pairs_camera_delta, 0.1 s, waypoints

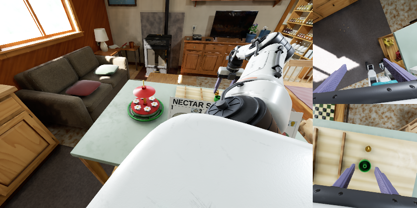R 430 -80 786, 2 70 71, 98 14 -16, 68. L -431 125 32, 0 77 64, 47 -57 68, 128. Base. Head -62 40. Camera 525, 0 -77 -64

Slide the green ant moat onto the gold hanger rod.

R: position x=-1 y=+20 z=+16 rotation rx=+0.0 ry=+0.1 rz=-0.1 | L: position x=+0 y=+0 z=+0 | base forward=+0 left=+0 turn_left=+0.0 | head pan=+0.1 tilt=+0.0
